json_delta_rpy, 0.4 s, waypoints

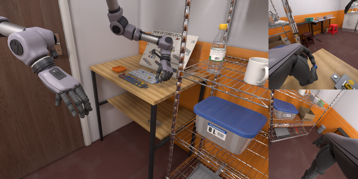R 167 -271 969, 0 0 -100, 100 0 0, 96, tips 15 -12 123, 26 105 124, 5 106 125, -16 106 122, -40 102 103. L 330 277 843, -33 -35 -87, -66 75 -5, 0, tips 15 -35 109, 22 -56 110, 5 -44 66, -12 -41 59, -27 -39 54. Base. Camera 524 -649 1273, -31 83 -45, 94 34 -1

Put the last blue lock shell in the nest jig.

{"right": {"position": {"x": -0.2, "y": 0.1, "z": -0.3}, "thumb": {"thumb_x": 0.0, "thumb_y": 0.1, "thumb_z": 0.0}, "index": {"index_x": 0.0, "index_y": -0.1, "index_z": 0.0}, "ring": {"ring_x": 0.0, "ring_y": -0.1, "ring_z": 0.0}}, "left": {"position": {"x": -60.3, "y": 13.1, "z": 8.8}, "rotation": {"roll": 5.5, "pitch": -10.5, "yaw": -23.8}, "thumb": {"thumb_x": 0.2, "thumb_y": -4.8, "thumb_z": -2.0}, "index": {"index_x": -1.0, "index_y": 3.9, "index_z": -2.1}, "middle": {"middle_x": 0.0, "middle_y": 0.0, "middle_z": -0.1}, "ring": {"ring_x": 0.1, "ring_y": 0.0, "ring_z": -0.1}, "little": {"little_x": 0.2, "little_y": -0.1, "little_z": -0.1}}, "base": {"forward": 0.1, "left": 0.0, "turn_left": 0.0}}
